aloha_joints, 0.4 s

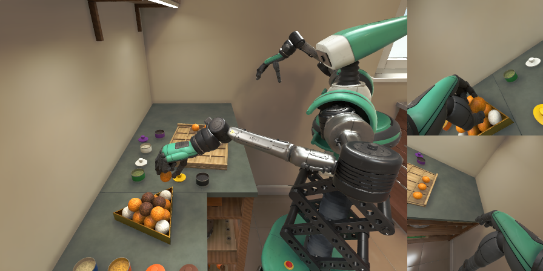R joints 121 70 -73 129 -93 95 -122, 421 -209 250, 0 0 -100, 100 0 0, 96, tips 15 -12 123, 21 106 124, 4 106 125, -13 107 122, -28 104 102. L joints 81 109 -72 118 46 -53 65, 465 567 118, 27 21 -94, -75 -56 -34, 19, tips 16 -23 124, 15 -70 125, 7 -44 68, -10 -41 61, -22 -40 55. Torso joints 204. Camera 70 963 544, 48 -74 -47, -84 -54 -1
[1.409, 1.906, -1.254, 2.061, 0.798, -0.923, 1.142, 0.20, 0.016, -0.023, 0.124, 0.015, -0.070, 0.125, 0.007, -0.044, 0.068, -0.010, -0.041, 0.061, -0.022, -0.040, 0.055, 2.120, 1.219, -1.275, 2.246, -1.616, 1.661, -2.130, 1.00, 0.015, -0.012, 0.123, 0.021, 0.106, 0.124, 0.004, 0.106, 0.125, -0.013, 0.107, 0.122, -0.028, 0.104, 0.102, 0.204]

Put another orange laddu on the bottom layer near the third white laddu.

[1.393, 1.918, -1.276, 2.004, 0.784, -0.867, 1.142, 0.04, 0.015, -0.026, 0.124, 0.015, -0.067, 0.124, 0.007, -0.044, 0.068, -0.010, -0.041, 0.061, -0.021, -0.040, 0.056, 2.121, 1.220, -1.274, 2.247, -1.615, 1.662, -2.130, 1.00, 0.015, -0.012, 0.123, 0.021, 0.106, 0.124, 0.004, 0.106, 0.125, -0.013, 0.107, 0.122, -0.028, 0.104, 0.102, 0.204]
